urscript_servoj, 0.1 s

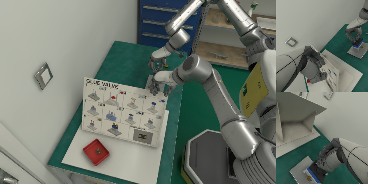R joints 115 60 -109 107 -98 45 -119, 609 -111 177, 0 0 -100, 96 29 0, 5, tips 17 39 135, 26 60 136, 6 61 135, -11 46 60. L joints 114 80 -88 134 85 -64 66, 551 171 317, 0 0 -100, -95 30 0, 24, tips 15 -30 134, 25 -71 135, 6 -71 135, -11 -72 131. Torso joints 643. Base. Camera 537 730 963, 13 -63 -77, -97 -23 2
servoj([2.0074, 1.0500, -1.9063, 1.8629, -1.7124, 0.7767, -2.0845]) # right
rq_move(243) # right
set_thumb([0.017, 0.039, 0.135]) # right
set_index([0.026, 0.060, 0.136]) # right
set_middle([0.006, 0.061, 0.135]) # right
set_ring([-0.011, 0.046, 0.060]) # right
servoj([1.9891, 1.3928, -1.5344, 2.3460, 1.4822, -1.1170, 1.1596]) # left
rq_move(195) # left
set_thumb([0.015, -0.030, 0.134]) # left
set_index([0.025, -0.071, 0.135]) # left
set_middle([0.006, -0.071, 0.135]) # left
set_ring([-0.011, -0.072, 0.131]) # left
set_torso([0.643])
set_base([0.000, 0.000, 0.0000])

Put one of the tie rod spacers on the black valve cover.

servoj([2.0065, 1.0546, -1.9057, 1.8678, -1.7192, 0.7725, -2.0783]) # right
rq_move(255) # right
set_thumb([0.016, 0.051, 0.131]) # right
set_index([0.024, 0.053, 0.133]) # right
set_middle([0.006, 0.058, 0.134]) # right
set_ring([-0.011, 0.046, 0.061]) # right
rq_move(196) # left
set_thumb([0.016, -0.030, 0.134]) # left
set_base([0.000, 0.000, -0.0001])
